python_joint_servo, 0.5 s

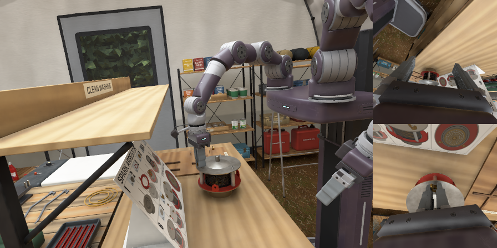R joints -32 64 11 61 1 43 -167, 497 93 920, 0 1 -100, 33 -94 -1, 13. L joints 74 24 48 88 29 46 -159, 212 436 968, 24 -43 -87, 86 50 -1, 94. Torso joints 819. Base. Camera 554 886 1271, -2 -97 -23, -99 5 -10
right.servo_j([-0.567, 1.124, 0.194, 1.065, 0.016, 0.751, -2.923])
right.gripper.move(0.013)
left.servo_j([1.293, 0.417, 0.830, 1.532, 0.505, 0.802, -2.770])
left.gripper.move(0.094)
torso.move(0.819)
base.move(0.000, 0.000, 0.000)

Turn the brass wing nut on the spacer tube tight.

right.servo_j([-0.570, 1.122, 0.198, 1.062, 0.009, 0.751, -2.365])
right.gripper.move(0.000)
